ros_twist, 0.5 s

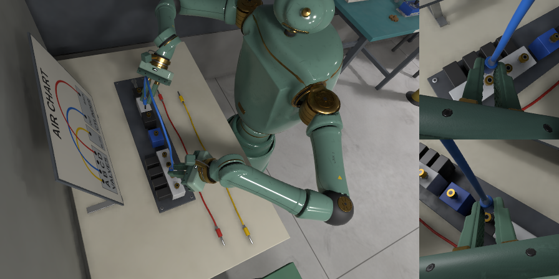R 563 -54 133, 53 52 -67, 70 -71 1, 14. L 565 230 130, 53 -51 -68, -69 -73 0, 14. Base. Camera 717 513 875, -35 -40 -85, -90 40 18

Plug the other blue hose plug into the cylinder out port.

right_twist: {linear: {x: 0.001, y: 0.001, z: 0.001}, angular: {x: 0.00, y: 0.00, z: 0.00}}
right_gripper: {position: 0.000}
left_twist: {linear: {x: 0.000, y: 0.000, z: 0.000}, angular: {x: 0.00, y: 0.00, z: 0.00}}
left_gripper: {position: 0.000}
cmd_vel: {linear: {x: 0.000, y: 0.000}, angular: {z: 0.000}}
